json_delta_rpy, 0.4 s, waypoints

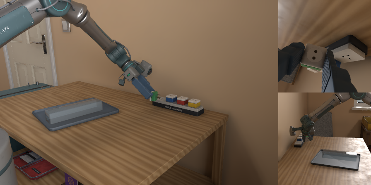R 697 -299 845, 0 -71 -71, 99 8 -8, 37. Base. Camera -248 -686 1152, 87 41 -28, 43 -90 -2

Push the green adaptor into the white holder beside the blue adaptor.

{"arm": {"position": {"x": 6.2, "y": -3.7, "z": 18.0}, "rotation": {"roll": 4.1, "pitch": 22.9, "yaw": 20.6}, "grip": 0.30}, "base": {"forward": -0.4, "left": -0.2, "turn_left": 0.0}}
